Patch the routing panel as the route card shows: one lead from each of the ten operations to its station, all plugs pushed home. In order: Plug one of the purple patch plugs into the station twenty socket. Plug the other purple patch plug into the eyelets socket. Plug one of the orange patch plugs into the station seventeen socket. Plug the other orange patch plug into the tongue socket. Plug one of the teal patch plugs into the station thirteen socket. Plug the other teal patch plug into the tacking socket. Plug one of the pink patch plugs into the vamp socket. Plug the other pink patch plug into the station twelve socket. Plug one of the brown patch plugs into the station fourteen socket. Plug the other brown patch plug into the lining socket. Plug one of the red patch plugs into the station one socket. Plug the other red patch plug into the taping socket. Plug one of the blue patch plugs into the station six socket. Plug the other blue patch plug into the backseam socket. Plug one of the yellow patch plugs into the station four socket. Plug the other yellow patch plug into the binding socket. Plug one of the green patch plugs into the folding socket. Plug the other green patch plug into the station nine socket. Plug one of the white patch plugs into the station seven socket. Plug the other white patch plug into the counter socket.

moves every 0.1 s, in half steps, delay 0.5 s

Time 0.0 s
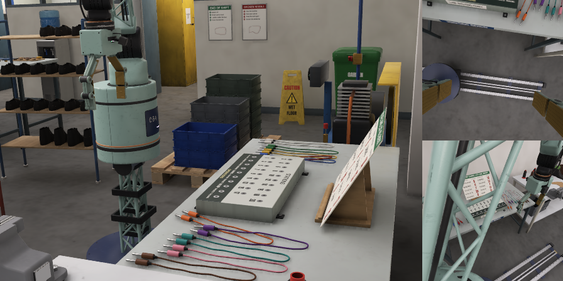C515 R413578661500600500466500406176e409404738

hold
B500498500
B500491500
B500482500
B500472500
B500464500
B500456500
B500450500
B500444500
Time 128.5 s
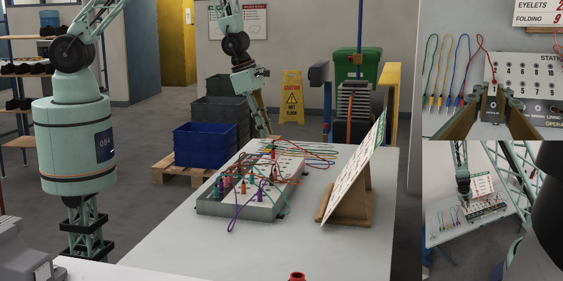C515 R546615717525597499459510409021e480423722

R506528558514490537500
R505536553512492537500
R505544547512492537500
R505552538512494537500
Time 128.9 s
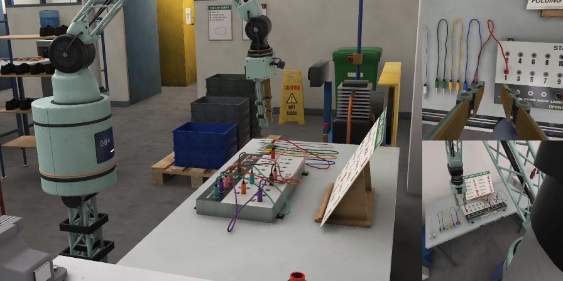C515 R547609727504600509459509409048e482425723

R505560526510496536500
R504564517510496534500
R503562510511498532500
R503562503509500531500
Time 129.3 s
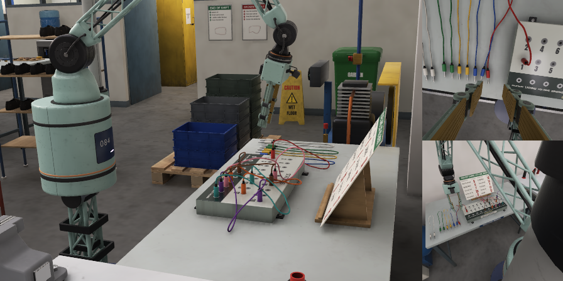C515 R548614739476596515464506407050e496440728

R504562501508500529500
R502560501509500527500
R500548500507500520500
R500536500505500510500
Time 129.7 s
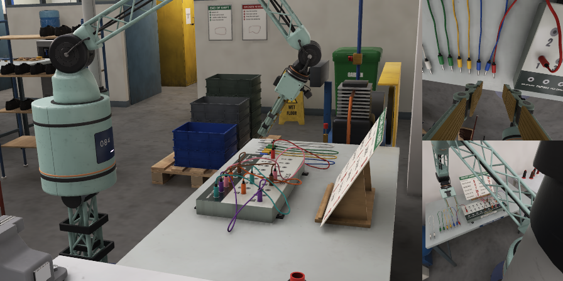C515 R549625745451585519467502406050e513465730

R497520501
R498510499500500500500
R500502500500500500500
hold
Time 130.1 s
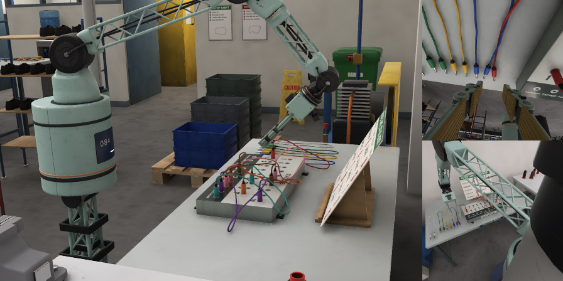C515 R550638745432569523467500405050e526497727

R498502499500500500471
R481506504503500510500
R460512508507502520500
R451518511509502527500
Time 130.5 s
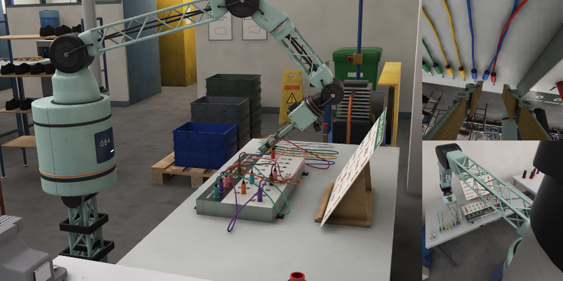C515 R550642745430567524468500405050e527501727

R449518510509502527500
R469526507508502518500
R487534501
R498530499501500503500
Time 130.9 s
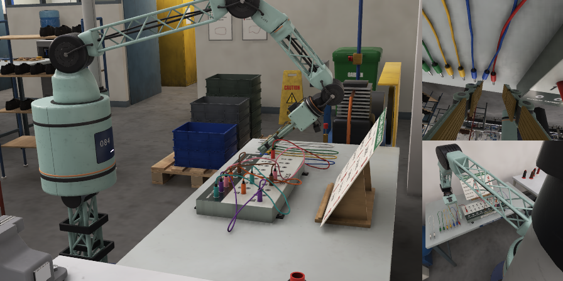C515 R549642746428565525468500405048e528503727

R502520501
R507508498
R512504496
R515502495
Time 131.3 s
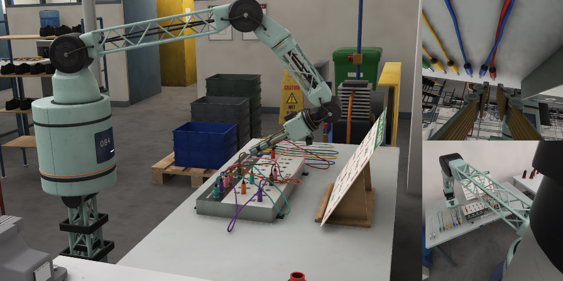C515 R539647748419551529466500406021e530515726

R510500495
R505500498
hold
hold
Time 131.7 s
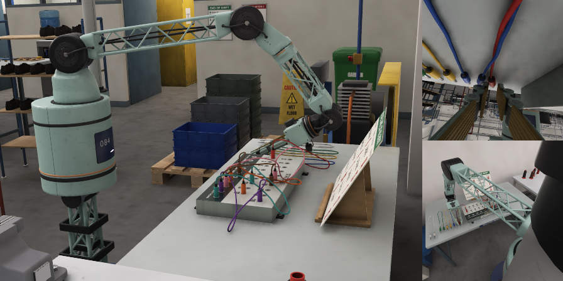C515 R540651748418550529467500406021e531521726

R502500501500500500479
hold
hold
hold
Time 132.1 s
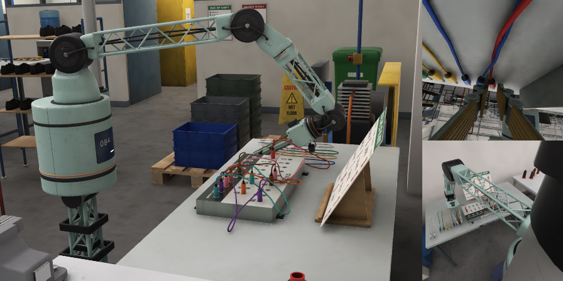C515 R542651747418550529466500406021e531522725

hold
hold
hold
hold
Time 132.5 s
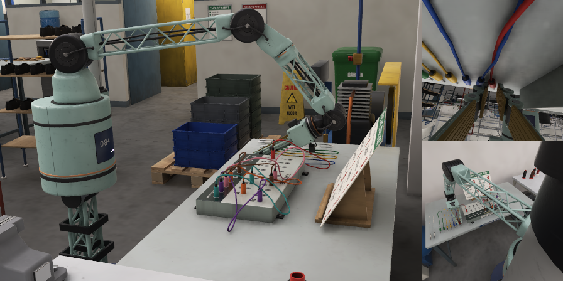C515 R542651747418550529466500406021e531523725

R498500495
R496500488
R495500485
hold
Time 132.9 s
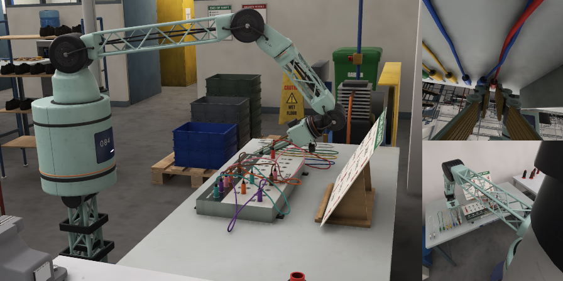C515 R542651747418550529466500406014e531523725

hold
hold
hold
hold
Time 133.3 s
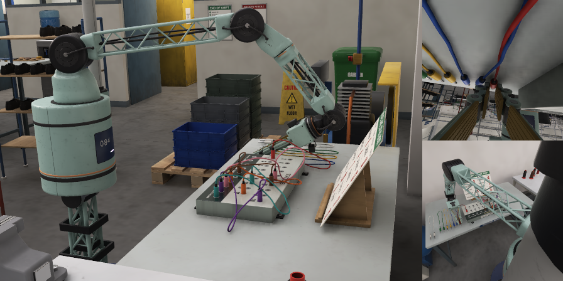C515 R542651746418550529467500406014e531522724

R500500500500500500510
R500500500500500500507
hold
hold
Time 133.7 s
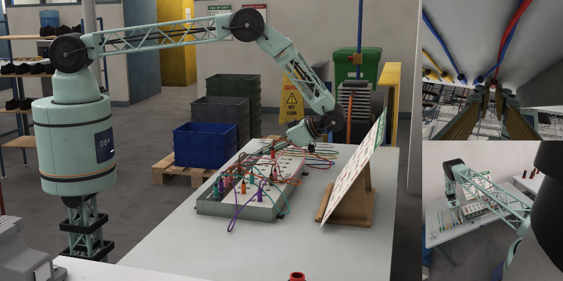C515 R542651745418550529467500406014e531522724

R505500498
R515500495
R522500493
R523502492
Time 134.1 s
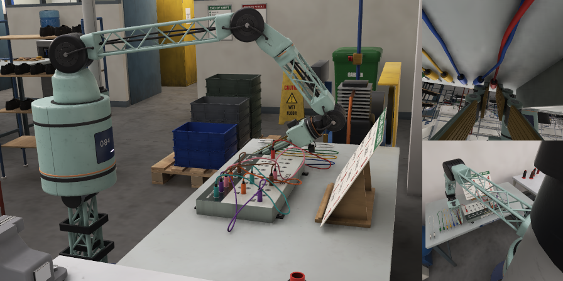C515 R542651745418550529467500406021e531522724

R516502493
R508502497
hold
hold
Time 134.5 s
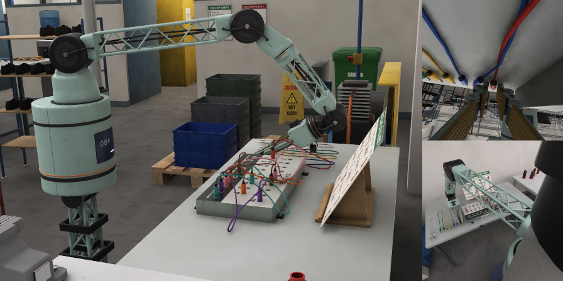C515 R544651744419550529467500406021e531523723

R500500500500500500479
hold
hold
hold
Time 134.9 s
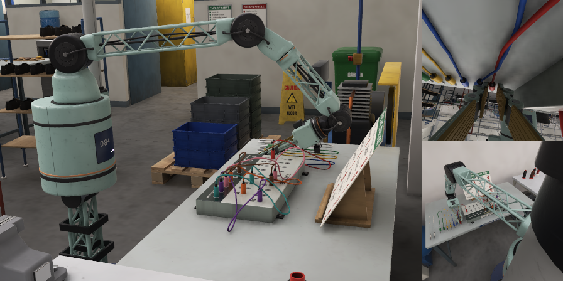C515 R547651743418550529467500406021e531527723

hold
hold
hold
R497480501497502490500
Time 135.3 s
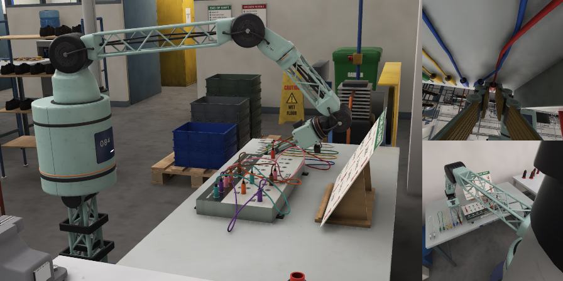C515 R547651743418550529467500406014e531527723

R496460500494502483500
R496446499490502475500
R498446499492502471500
R496444500492500471500
R493442502490500470500
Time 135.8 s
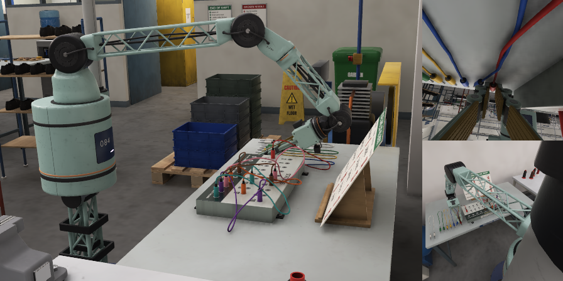C515 R547651743419550529466500406014e531523722

R493442502489500468500
R490442498489500468500
R490444494491500469500
R489446485491502467500
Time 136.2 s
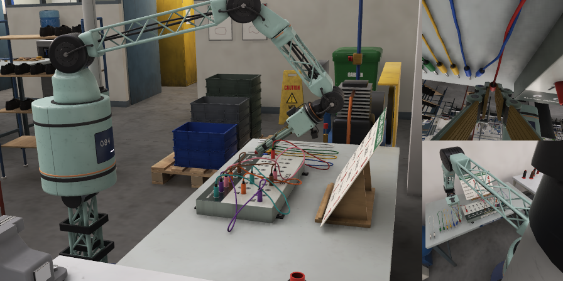C515 R545640743429565528464502407014e525494723

R486448475490502464500
R485456466488504463500
R483468461486506465500
R482476457486506465500
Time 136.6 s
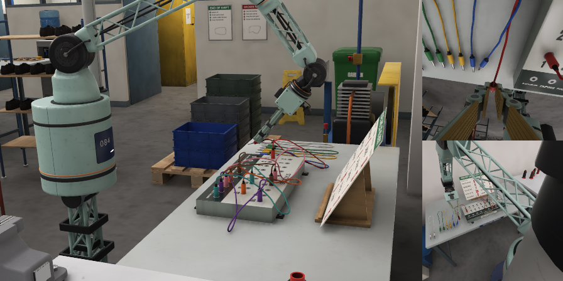C515 R543630743444580524464503407014e516471726

R483482455486504465500
R481488454486504465500
R481492454483504466500
R480494456483504466500
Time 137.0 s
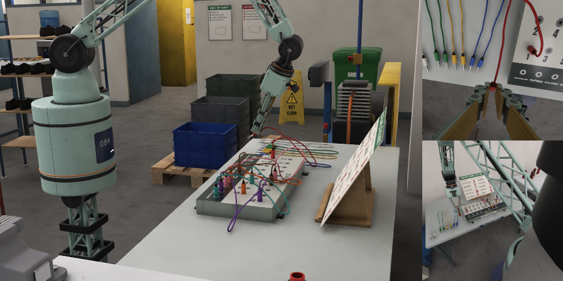C515 R540620738468593519463507407014e500445725

R480496458483502466500
R480498456481502467500
R481504454481502467500
R478518457482500469500
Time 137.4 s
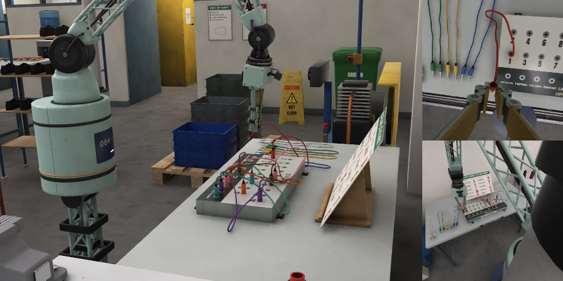C515 R536616729495599512461509408014e485428723

R482532459482500469500
R484532470480498475500
R489538485480498479500
R495538496485498488500
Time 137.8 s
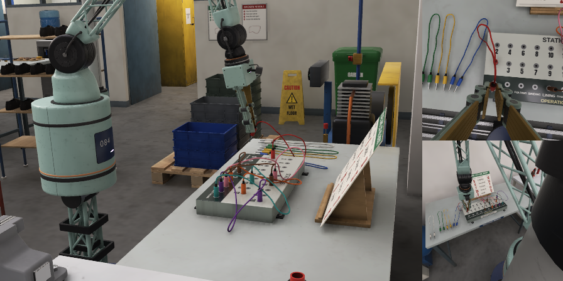C515 R533614719521598499461508408014e477420723

R497534501491498495500
R497524501496498499500
R499512502
hold
